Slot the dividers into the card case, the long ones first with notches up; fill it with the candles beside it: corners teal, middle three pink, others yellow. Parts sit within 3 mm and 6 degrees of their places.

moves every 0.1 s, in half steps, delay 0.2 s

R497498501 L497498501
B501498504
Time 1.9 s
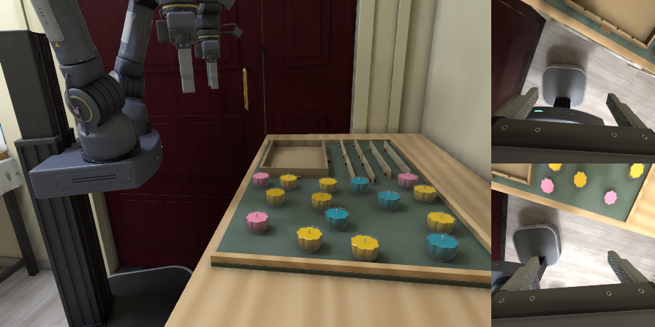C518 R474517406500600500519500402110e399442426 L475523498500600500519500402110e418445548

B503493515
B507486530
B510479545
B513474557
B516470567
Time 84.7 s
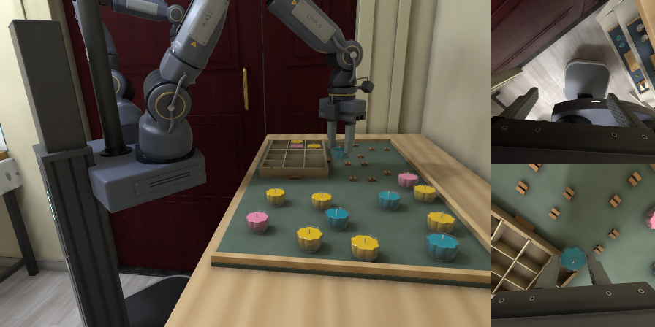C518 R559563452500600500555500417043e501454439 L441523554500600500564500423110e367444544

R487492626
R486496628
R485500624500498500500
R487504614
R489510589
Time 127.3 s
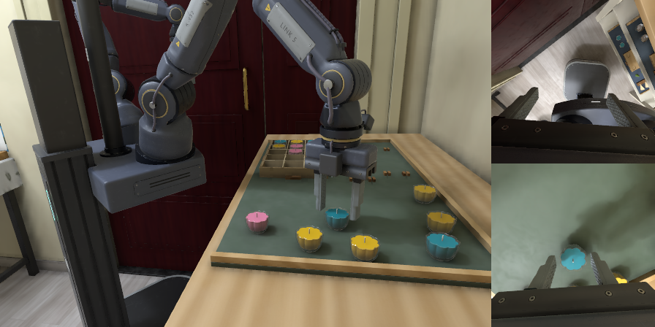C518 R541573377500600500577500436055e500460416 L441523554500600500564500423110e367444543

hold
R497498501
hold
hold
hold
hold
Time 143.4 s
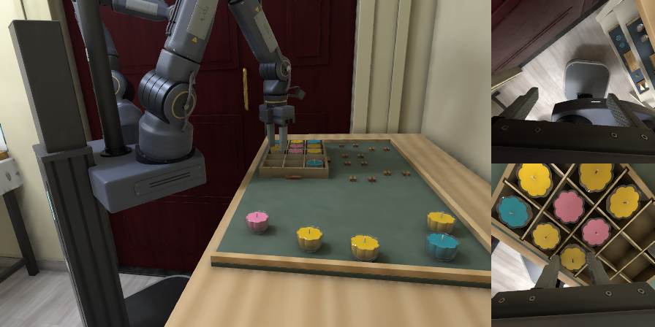C518 R522572479500600500557499418043e490448450 L441523554500600500564500423110e367444543

R498500499500500500500
hold
hold
hold
hold
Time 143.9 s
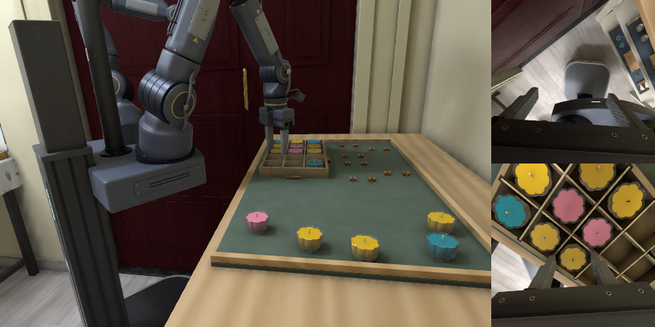C518 R522572479500600500557500418055e491448450 L441523554500600500564500423110e367444543

hold
hold
R501500498
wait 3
R498480499
R498460495
R495456477
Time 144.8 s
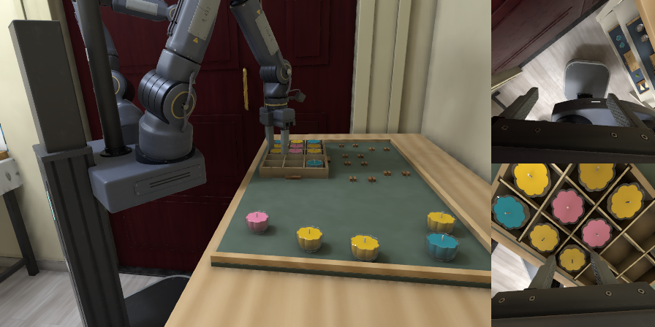C518 R522572479500600500557500418055e490448449 L441523554500600500564500423110e367444543

R491468453500502500500
R485478421500506500500
R479484394500508500500
R476490378500508500500
R476496373500506500500
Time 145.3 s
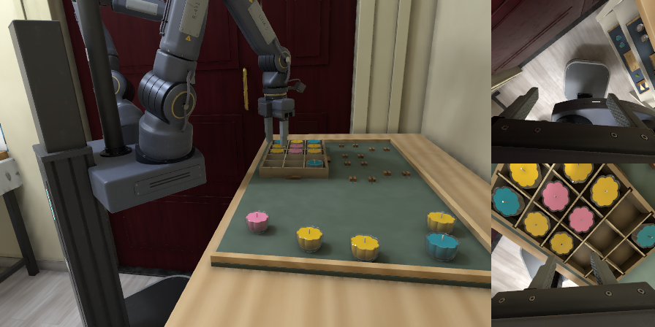C518 R520564467500600500555500416055e480444434 L441523554500600500564500423110e367444543

R475498369500508500500
R476500371498508499500
R476502371497508501500
R476502371497508501500
R476502367500508500500
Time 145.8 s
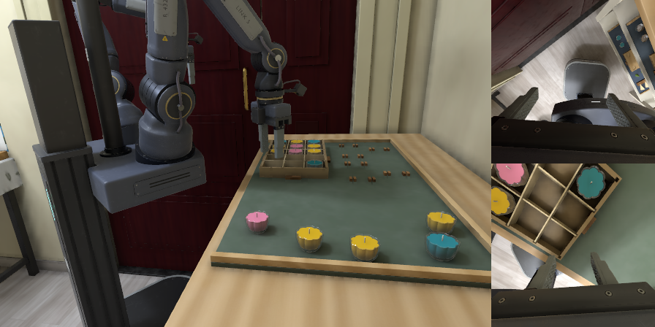C518 R514563435501600501549500413055e466444419 L441523554500600500564500423110e367444543

R477504368498508499500
R477506370498508499500
R477508374497506501500
R478508378497506501500
R483510389498506499500
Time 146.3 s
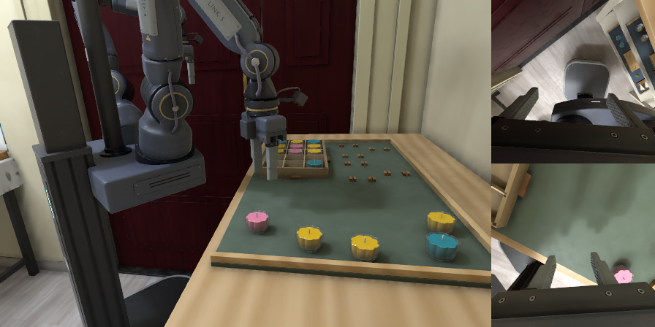C518 R508564402500600501543501410055e466443420 L441523554500600500564500423110e367444543

R487514409498504499500
R488522428498504499500
R493518459
hold
R499500497
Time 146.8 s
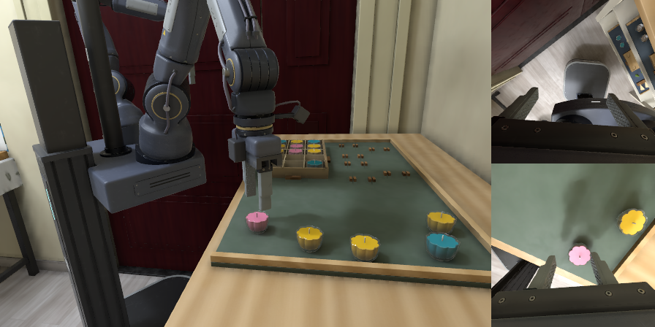C518 R504568378500600500538500408055e490450425 L441523554500600500564500423110e367444544

hold
hold
R497504501
R497512501
R497520501
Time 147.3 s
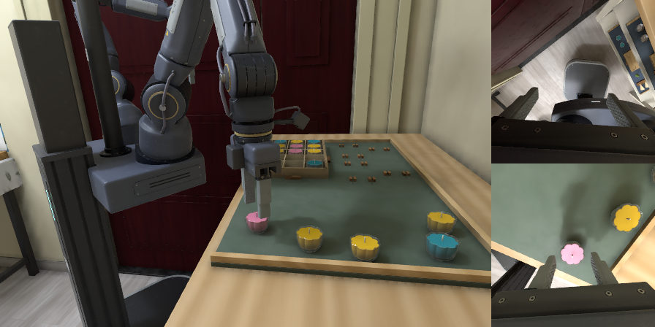C518 R504569377500600500538500408055e490450425 L441523554500600500564500423110e367444543

R498522499
R500516500
R499508502500500500478
hold
hold
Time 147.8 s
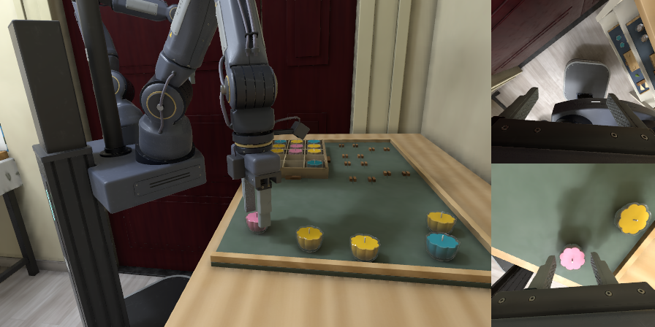C518 R504574377500600500538500408055e494453424 L441523554500600500564500423110e367444543

R498498499
hold
hold
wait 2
R498484499
R499472504
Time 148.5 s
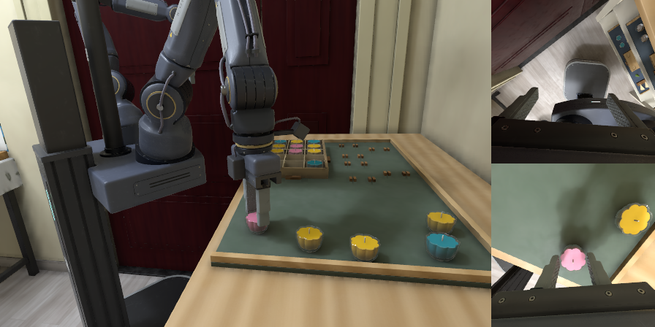C518 R504574377500600500538500408043e494453424 L441523554500600500564500423110e367444543

R506470521500498500500
R512476544500496500500
R523482575500494500500
R533486602500492500500e420468498
R538490617500492500500
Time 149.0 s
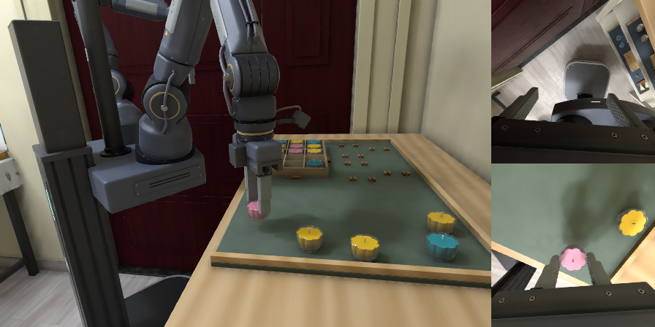C518 R506568383500600500540500408043e484447427 L441523554500600500564500423110e367444543

R541490622500492500500
R540492624500492500500
R543492627501492498500
R542492626503492499500
R540492624502492501500
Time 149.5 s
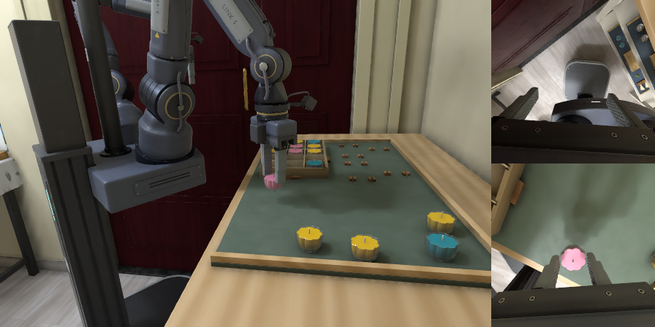C518 R516566414500600499547499412043e473443424 L441523554500600500564500423110e367444544

R541494628502492501500
R540496624500492500500
R539496621501492498500
R536494612503492499500
R529494590502494501500
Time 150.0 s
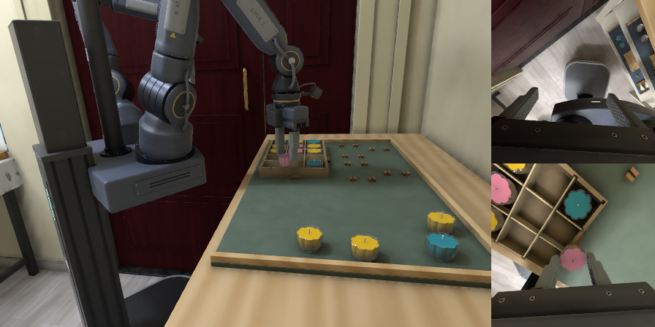C518 R527565446500600499554499416043e482444439 L441523554500600500564500423110e367444543

R521496562502496501500
R511498531
hold
hold
hold
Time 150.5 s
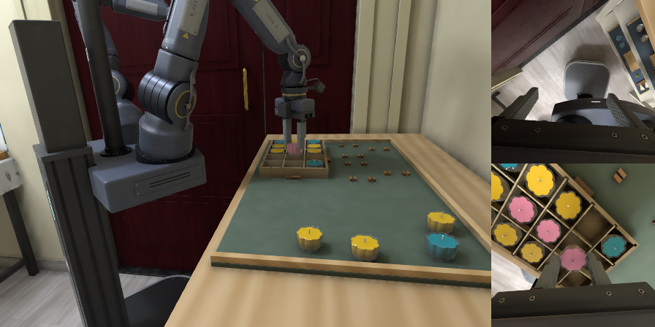C518 R533564463500600500557500418043e485445447 L441523554500600500564500423110e367444543

R498506499
R500516500
R499526497
R499532497
R499528497
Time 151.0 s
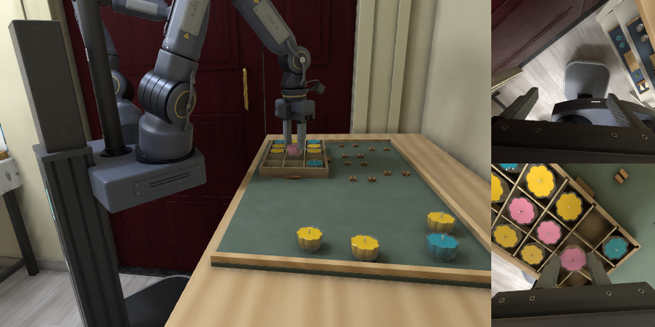C518 R533567463500600500557500418043e488446449 L441523554500600500564500423110e367444543

R498522499
R498512499
R498506499500500500512
hold
hold
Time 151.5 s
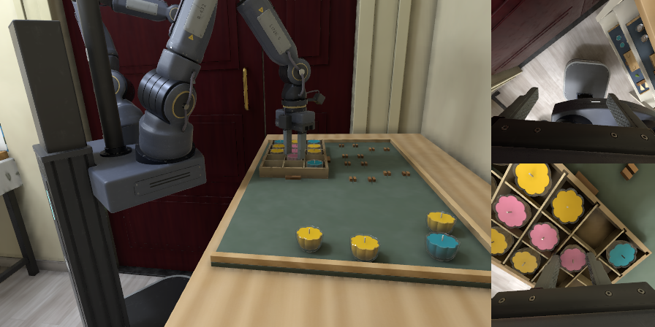C518 R533573463500600500557500418043e492448452 L441523554500600500564500423110e367444543

hold
hold
hold
R498478499
R498458495
R495454477500498500500
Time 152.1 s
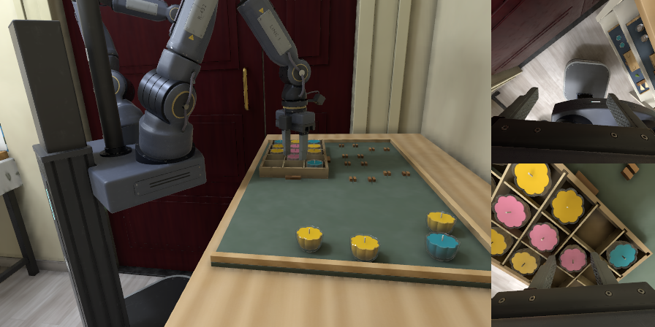C518 R533573463500600500557500418055e491448452 L441523554500600500564500423110e367444543

R495464454500496500500
R493476422500492500500
R491484396500488500500
R488490380500488500500
R487494371498488499500
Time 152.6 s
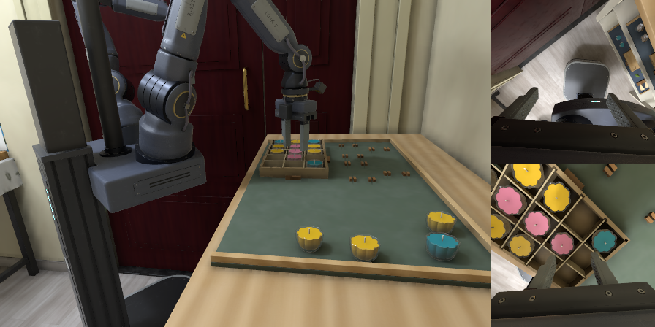C518 R532564452500600500560500420055e483444438 L441523554500600500564500423110e367444543

R487498371498488499500
R488500369498486499500
R489502372500486500500
R488502373500486500500
R489504370498488499500
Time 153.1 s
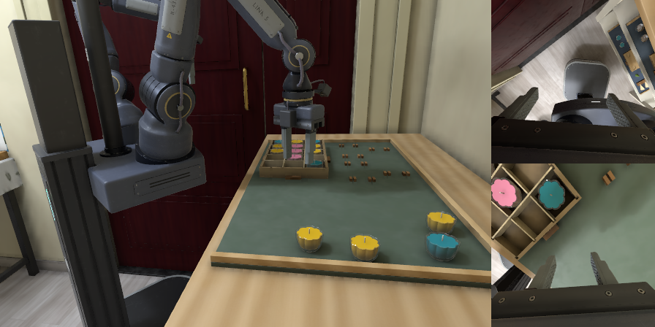C518 R530563419500600500569500428055e480445428 L441523554500600500564500423110e367444543

R489504372498488499500
R488506369498486499500
R489508372500486500500
R489510376500486500500
R489512384498488499500
